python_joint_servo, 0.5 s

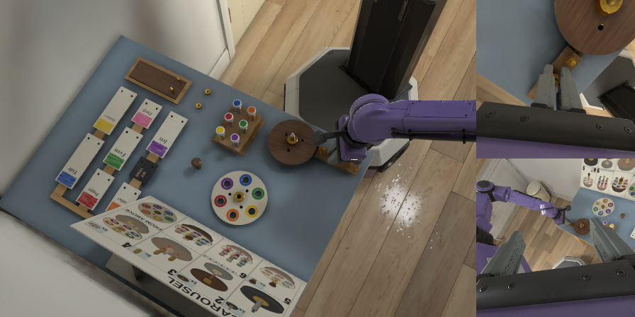R joints 144 63 85 122 121 70 -5, 356 -66 582, 24 75 -61, 83 -49 -27, 94. L joints 76 69 67 121 44 57 6, 406 233 37, 19 -17 -97, -66 -75 0, 10. Torso joints 809. Camera 775 455 1137, -17 -31 -93, -75 66 -9
right.servo_j([2.506, 1.106, 1.477, 2.130, 2.104, 1.225, -0.095])
right.gripper.move(0.094)
left.servo_j([1.325, 1.204, 1.177, 2.112, 0.773, 0.994, 0.096])
left.gripper.move(0.010)
torso.move(0.809)

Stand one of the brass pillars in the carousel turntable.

right.servo_j([2.505, 1.106, 1.476, 2.129, 2.104, 1.225, -0.097])
left.servo_j([1.438, 1.192, 1.207, 2.174, 0.863, 1.115, -0.023])
left.gripper.move(0.000)
